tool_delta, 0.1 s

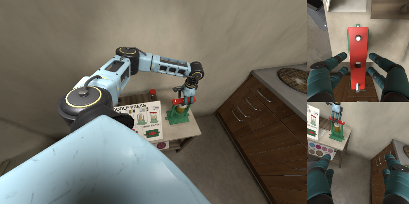R 523 301 -58, -11 58 81, 89 -31 34, 112, tips 19 -66 131, 19 66 131, -19 66 131, -19 -66 131. L 194 523 389, 0 100 0, -17 0 99, 45, tips 18 31 131, 19 -31 131, -19 -31 131, -19 31 131. Base. Head 49 54. Camera 754, 0 81 58, 100 0 0

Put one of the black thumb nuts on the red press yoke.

R500500500 L500502477500500500501t500500500i500499500m500500500r500500500 B500500500 E499500
